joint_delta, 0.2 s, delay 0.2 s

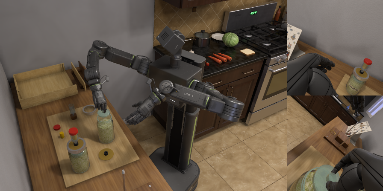R joints 126 54 -116 106 124 -54 -23, 489 -153 1133, 0 0 -100, 41 91 0, 8, tips 12 25 104, 13 54 105, 5 38 54, -8 36 47, -18 35 43. L joints 122 51 -95 126 68 -62 131, 502 64 1243, 30 -73 -61, -90 -42 6, 81, tips 13 10 103, 18 -89 104, 3 -89 105, -11 -90 102, -24 -88 86. Torso joints 737. Camera 1142 681 2004, -61 -52 -60, -65 76 1

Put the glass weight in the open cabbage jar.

R471504484521464535507492t501507498i501493498m500500500r500500500l500500500
